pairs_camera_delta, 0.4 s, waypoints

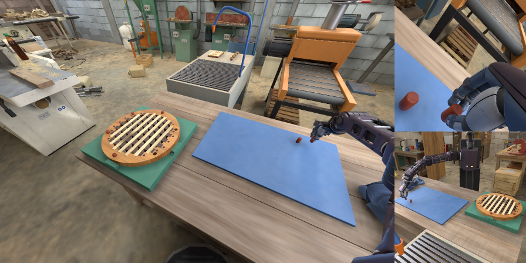R 548 27 649, 0 71 70, 45 -62 64, 9, tips 11 27 104, 21 48 106, 5 50 105, -8 34 52, -18 33 47. Base. Camera 536, 0 -71 -70

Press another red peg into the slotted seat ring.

position x=-1 y=-13 z=-13 rotation rx=+0.0 ry=+0.0 rz=+0.0 grip=-9 thumb thumb_x=+3 thumb_y=+10 thumb_z=-3 index index_x=-1 index_y=-6 index_z=-2 middle middle_x=+0 middle_y=-3 middle_z=-1 ring ring_x=+0 ring_y=+0 ring_z=-3 little little_x=+1 little_y=+1 little_z=-3 | base forward=+0 left=+0 turn_left=+0.0
